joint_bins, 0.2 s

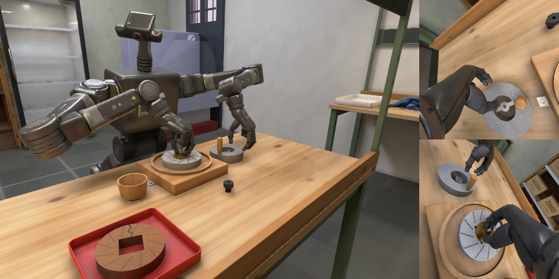R joints 82 46 -63 134 64 -82 43, 403 -82 83, 0 0 -100, 77 64 0, 14, tips 15 32 124, 24 60 125, 6 61 125, -10 43 56, -22 42 51. L joints 115 44 -102 119 77 -84 90, 461 153 67, -25 -6 -97, -93 -25 26, 47, tips 15 -16 124, 24 -78 125, 6 -77 125, -10 -40 66, -22 -39 59. Torso joints 179. Base. Camera 1059 -586 394, -68 66 -31, 70 72 1

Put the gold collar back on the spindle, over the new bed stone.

128 128 128 127 128 128 128 39 128 122 130 128 131 129 128 132 130 128 128 128 128 128 128 121 127 125 128 120 133 128 124 128 128 128 128 128 128 128 128 128 128 128 128 128 128 128 128 128 128 128
